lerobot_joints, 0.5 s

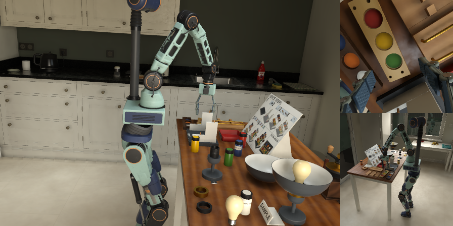R joints 0 23 33 126 -22 37 -23, 361 173 102, 0 -3 -100, 95 -31 1, 83. Torso joints 411. Base. Camera 41 -1599 624, 5 96 -29, 100 -4 6
{"j1.pos": 0.2, "j2.pos": 22.8, "j3.pos": 32.7, "j4.pos": 126.3, "j5.pos": -22.4, "j6.pos": 37.3, "j7.pos": -23.0, "grip.pos": 60, "t1.pos": 411.1, "forward.pos": 0.0, "left.pos": 0.0, "turn_left.pos": 0.0}

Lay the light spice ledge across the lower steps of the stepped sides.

{"j1.pos": -5.1, "j2.pos": 30.5, "j3.pos": 31.5, "j4.pos": 126.2, "j5.pos": -31.6, "j6.pos": 30.7, "j7.pos": -19.5, "grip.pos": 60, "t1.pos": 410.5, "forward.pos": -0.1, "left.pos": 0.0, "turn_left.pos": 0.0}
